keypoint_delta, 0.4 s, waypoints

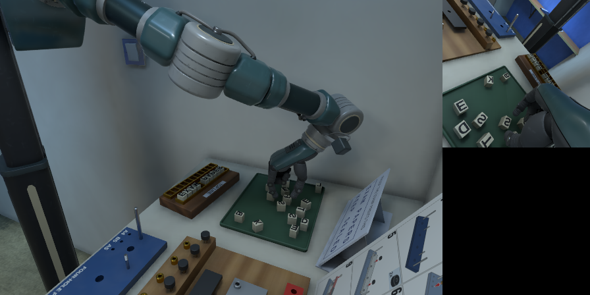R 145 387 577, 1 100 2, -99 1 11, 16, tips 15 25 124, 15 68 126, 7 44 74, -10 40 66, -21 39 60. Base. Camera 439, -1 41 91, 100 2 0

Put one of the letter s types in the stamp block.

R494523501497500500505500498t500499500i500500500m500500500r500500499l500501500 B500500500
